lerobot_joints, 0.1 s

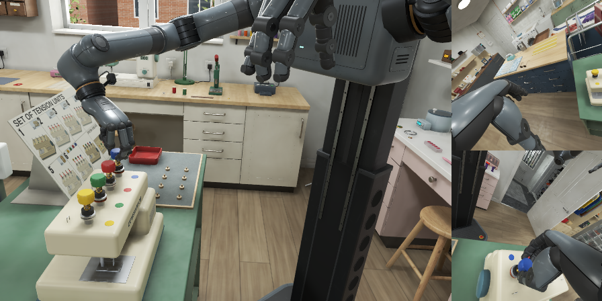R joints 46 51 -44 77 104 -81 -84, 576 -228 250, 2 1 -100, -28 96 0, 21, tips 16 27 123, 25 65 125, 6 64 125, -13 42 56. L joints 37 67 -13 127 61 -95 48, 550 258 541, 0 0 -100, -100 0 0, 96, tips 17 13 122, 29 -106 123, 6 -107 125, -18 -107 121. Torso joints 865. Camera 858 514 597, -59 -70 -40, -78 62 6
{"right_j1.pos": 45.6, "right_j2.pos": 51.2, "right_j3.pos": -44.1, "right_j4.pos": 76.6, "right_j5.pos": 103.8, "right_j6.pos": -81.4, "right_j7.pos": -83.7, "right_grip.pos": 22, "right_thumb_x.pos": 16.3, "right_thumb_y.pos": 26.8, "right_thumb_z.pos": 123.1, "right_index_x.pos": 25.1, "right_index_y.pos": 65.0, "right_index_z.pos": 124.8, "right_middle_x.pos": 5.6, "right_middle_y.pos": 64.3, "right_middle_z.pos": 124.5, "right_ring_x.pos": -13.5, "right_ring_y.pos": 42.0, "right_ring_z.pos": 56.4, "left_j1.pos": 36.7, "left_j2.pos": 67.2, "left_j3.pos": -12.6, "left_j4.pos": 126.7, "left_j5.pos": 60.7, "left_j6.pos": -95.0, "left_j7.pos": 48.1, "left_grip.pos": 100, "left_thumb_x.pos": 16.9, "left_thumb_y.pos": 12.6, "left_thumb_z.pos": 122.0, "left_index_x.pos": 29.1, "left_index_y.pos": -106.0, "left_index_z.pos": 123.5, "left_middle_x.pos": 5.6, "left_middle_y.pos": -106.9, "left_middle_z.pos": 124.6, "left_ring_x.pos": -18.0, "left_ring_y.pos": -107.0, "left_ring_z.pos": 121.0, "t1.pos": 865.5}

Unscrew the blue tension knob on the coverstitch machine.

{"right_j1.pos": 52.8, "right_j2.pos": 44.1, "right_j3.pos": -47.6, "right_j4.pos": 64.8, "right_j5.pos": 102.6, "right_j6.pos": -96.3, "right_j7.pos": -104.0, "right_grip.pos": 8, "right_thumb_x.pos": 16.3, "right_thumb_y.pos": 27.8, "right_thumb_z.pos": 123.1, "right_index_x.pos": 25.1, "right_index_y.pos": 64.0, "right_index_z.pos": 124.8, "right_middle_x.pos": 5.6, "right_middle_y.pos": 63.3, "right_middle_z.pos": 124.5, "right_ring_x.pos": -13.5, "right_ring_y.pos": 41.0, "right_ring_z.pos": 56.4, "left_j1.pos": 36.9, "left_j2.pos": 67.2, "left_j3.pos": -12.6, "left_j4.pos": 126.9, "left_j5.pos": 60.7, "left_j6.pos": -95.2, "left_j7.pos": 48.4, "left_grip.pos": 100, "left_thumb_x.pos": 16.8, "left_thumb_y.pos": 12.6, "left_thumb_z.pos": 122.0, "left_index_x.pos": 29.1, "left_index_y.pos": -106.0, "left_index_z.pos": 123.5, "left_middle_x.pos": 5.6, "left_middle_y.pos": -106.9, "left_middle_z.pos": 124.6, "left_ring_x.pos": -18.0, "left_ring_y.pos": -107.0, "left_ring_z.pos": 121.0, "t1.pos": 865.5}
